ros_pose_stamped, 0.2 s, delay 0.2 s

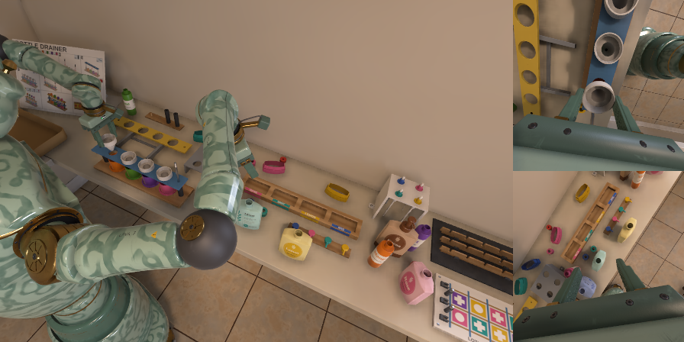R 505 -326 333, 35 -21 -91, -50 -87 0, 63. L 366 229 161, 0 0 -100, -97 -25 0, 52. Base. Camera 80 -655 902, 55 39 -74, 65 -76 8
right_pose: {position: {x: 0.5048, y: -0.3258, z: 0.3333}, orientation: {x: 0.945, y: -0.254, z: 0.201, w: 0.055}}
right_gripper: {position: 0.0630}
left_pose: {position: {x: 0.3664, y: 0.2292, z: 0.1610}, orientation: {x: -0.792, y: 0.610, z: 0.001, w: 0.001}}
left_gripper: {position: 0.0520}
base: {forward: 0.0000, left: 0.0000, turn_left: 0.000}

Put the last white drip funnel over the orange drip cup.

right_pose: {position: {x: 0.5048, y: -0.3257, z: 0.3332}, orientation: {x: 0.945, y: -0.253, z: 0.201, w: 0.055}}
left_pose: {position: {x: 0.3657, y: 0.2286, z: 0.1458}, orientation: {x: -0.793, y: 0.610, z: 0.000, w: 0.001}}
left_gripper: {position: 0.0453}
base: {forward: 0.0000, left: -0.0001, turn_left: 0.000}
